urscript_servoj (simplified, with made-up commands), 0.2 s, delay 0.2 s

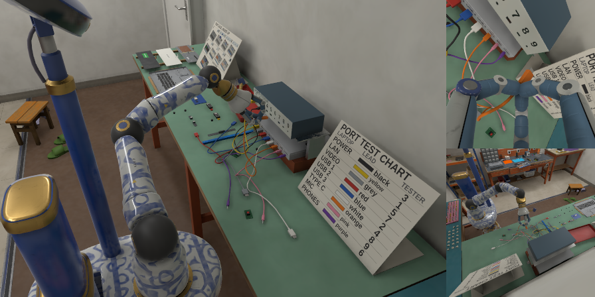R joints -97 73 -102 80 58 63 82, 527 399 1058, 69 -10 -71, 24 -90 36, 0, tips 0 -8 133, 4 3 132, -8 6 134. Torso joints 481. Base. Camera 28 -630 1722, 27 78 -57, 94 -34 -3
servoj([-1.6903, 1.2666, -1.7777, 1.4003, 1.0103, 1.0935, 1.4321])
rq_move(255)
set_thumb([0.000, -0.008, 0.133])
set_index([0.004, 0.003, 0.132])
set_middle([-0.008, 0.006, 0.134])
set_torso([0.481])
set_base([0.000, 0.000, 0.0000])

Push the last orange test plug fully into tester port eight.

servoj([-1.6670, 1.2836, -1.6484, 1.4395, 1.1417, 0.8979, 1.2483])
rq_move(222)
set_thumb([0.000, 0.010, 0.117])
set_index([-0.019, -0.010, 0.107])
set_middle([0.017, -0.010, 0.106])
set_torso([0.479])
set_base([0.000, 0.000, -0.0001])
